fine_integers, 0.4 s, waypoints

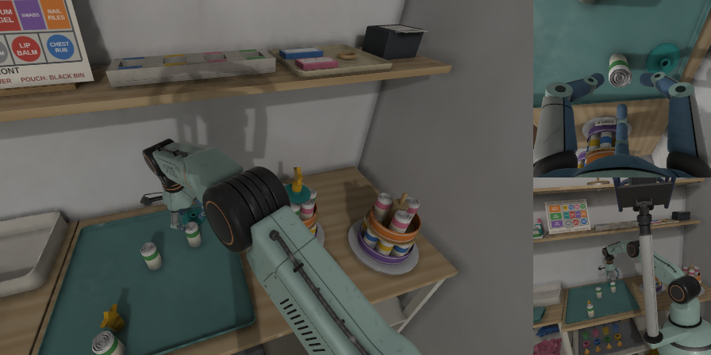R 644 211 132, 8 -6 -99, 81 -58 10, 58, tips 0 -37 147, 32 18 147, -32 18 146. Base. Camera 52 178 729, 72 -29 -63, -37 -93 0
64399,21053,13221,27149,13916,690,5814,0,-3743,14681,3219,1827,14698,-3188,1830,14638,0,0,0

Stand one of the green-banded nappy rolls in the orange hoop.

64536,21112,12822,27137,13935,781,5801,0,-3742,14686,3216,1814,14704,-3200,1827,14632,-2,-7,0
